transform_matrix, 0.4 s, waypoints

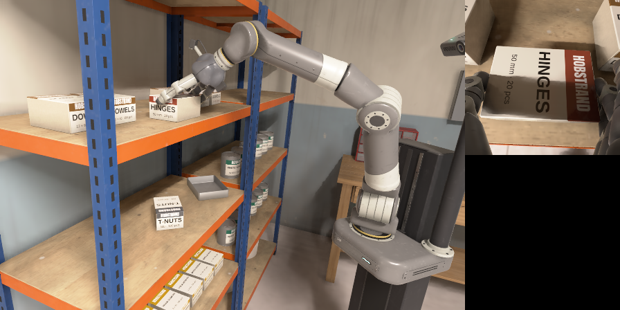R 696 -261 490, 56 -54 -63, -70 -71 0, 138, tips 0 -82 176, 30 100 175, 0 79 178, -30 94 176. Camera 903 672 592, -38 -88 -29, -92 38 6
matrix: 0.448 -0.700 0.556 0.696 -0.441 -0.714 -0.544 -0.261 0.777 -0.002 -0.629 0.490; gripper: 0.138; thumb: 0.000 -0.082 0.176; index: 0.030 0.100 0.175; middle: 0.000 0.079 0.178; ring: -0.030 0.094 0.176

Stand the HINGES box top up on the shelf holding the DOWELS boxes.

matrix: 0.450 -0.699 0.555 0.682 -0.440 -0.715 -0.544 -0.246 0.777 0.001 -0.629 0.499; gripper: 0.152; thumb: 0.000 -0.092 0.176; index: 0.030 0.117 0.163; middle: 0.000 0.091 0.178; ring: -0.030 0.117 0.163
